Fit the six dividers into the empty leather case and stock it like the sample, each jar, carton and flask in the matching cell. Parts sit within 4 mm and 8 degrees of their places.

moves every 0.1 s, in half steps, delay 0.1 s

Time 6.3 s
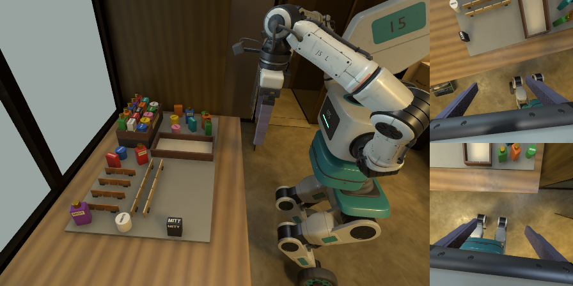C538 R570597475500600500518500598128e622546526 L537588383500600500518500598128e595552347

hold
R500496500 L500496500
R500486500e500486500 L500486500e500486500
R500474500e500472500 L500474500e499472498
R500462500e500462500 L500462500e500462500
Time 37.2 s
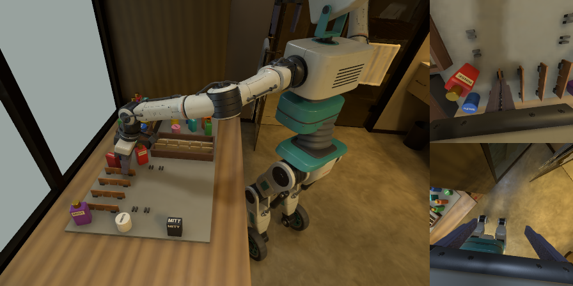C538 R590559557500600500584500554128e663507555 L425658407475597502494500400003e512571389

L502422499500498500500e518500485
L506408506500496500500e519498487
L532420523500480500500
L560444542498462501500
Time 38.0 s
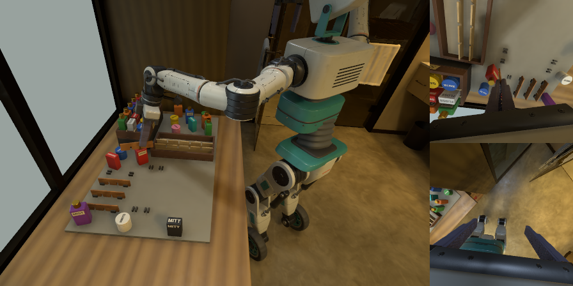C538 R590559557500600500584500554128e663507555 L447635422474596488542500409003e522567381

L595516568500440500500
L596520567500440500500
L598524565499440498500
L596524567499438498500
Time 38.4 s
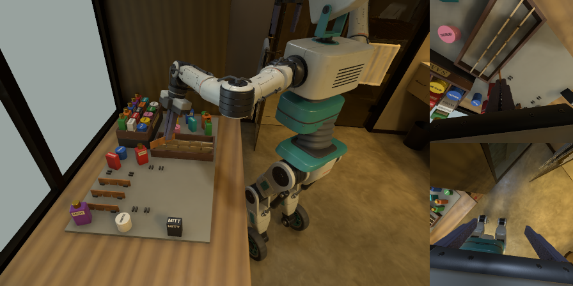C538 R590559557500600500584500554128e663507555 L467639436480595478577501437003e516567385

L598524567499438498500e446516545
L596522567499440498500e444522550
L593522564499444498500
L585520559497448499500
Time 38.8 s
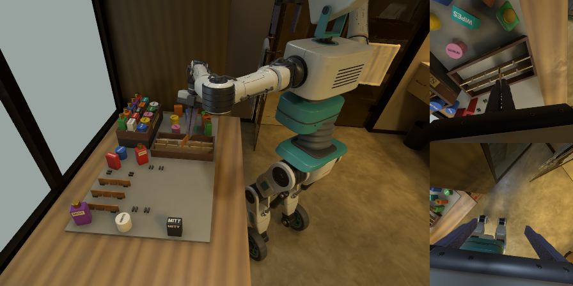C538 R590559557500600500584500554128e663508555 L486643449490595471596501472003e507570393

L558524539499464498500
L531524521501482497500
L511514507501492497500
L503504501
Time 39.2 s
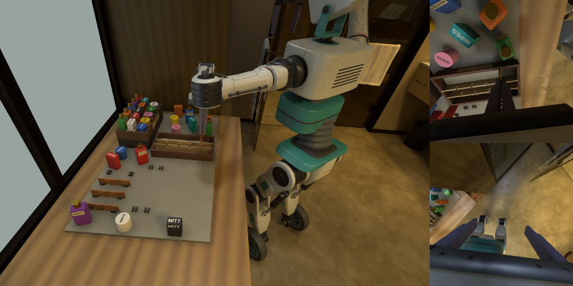C538 R590559557500600500584500554128e663507555 L497648456498595469600500494003e499572403

hold
hold
L498486494496500501500
L498476488492500501500
L498490488492500501500
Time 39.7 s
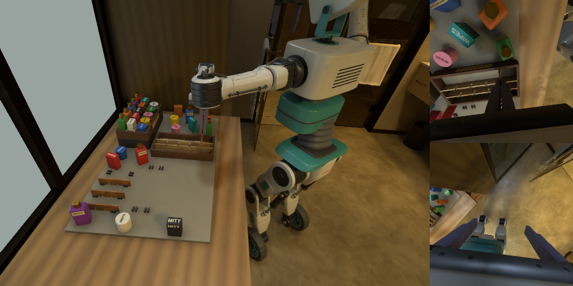C538 R590559557500600500584500554128e663507555 L496646455498594467600500495003e499572403

L499512490494500500500
L499514492496500499500
hold
hold
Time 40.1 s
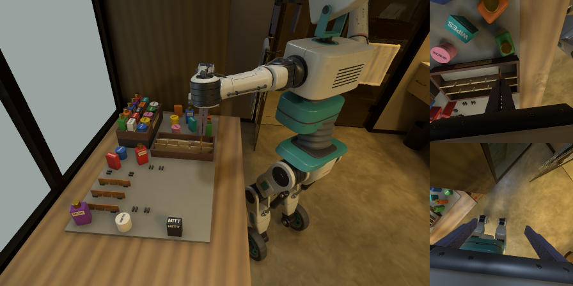C538 R590559557500600500584500554128e663507555 L496647453498593463600500495003e498572404

hold
L501506502
L501512502
L500514500
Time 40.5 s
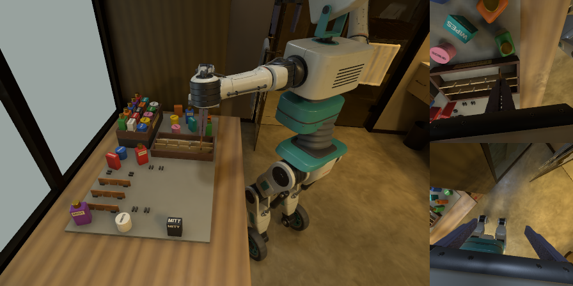C538 R590559557500600500584500554128e663507555 L496648453498593463600500495003e498572404

L500514500
L500512500502500499500
L500512500504500501500
L500514500506500500500
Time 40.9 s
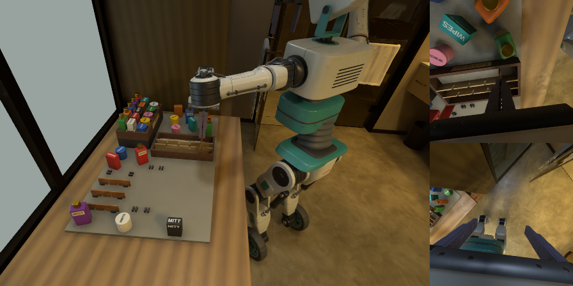C538 R590559557500600500584500554128e663507555 L496651453498593465600500495003e498572404

L500514500508500499500
L500518500508500499500
L501520502506500500500
L499512503
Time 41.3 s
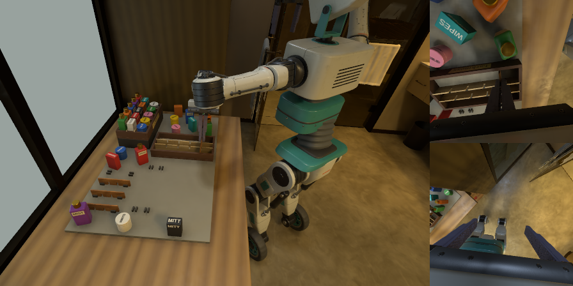C538 R590559557500600500584500554128e663507555 L496654453498595469600500495003e500571401

hold
hold
L501502502500500500510
hold
hold
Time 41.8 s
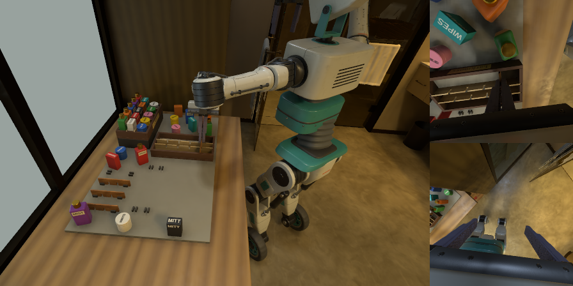C538 R590559557500600500584500554128e663507555 L496655453498595469600500495004e500571401

hold
L500502500
hold
hold
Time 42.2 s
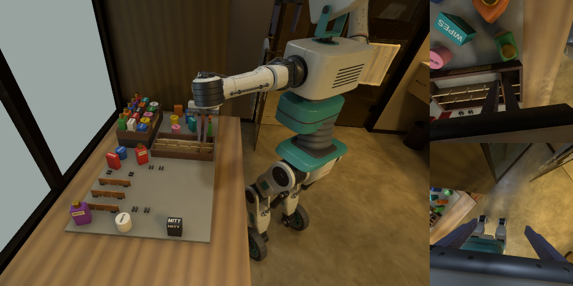C538 R590559557500600500584500554128e663507555 L496655453498595470600500495013e500571401

L494478494503496501500
L483458483504488501500
L457466458506470500500
L433486437511454500503e551492446
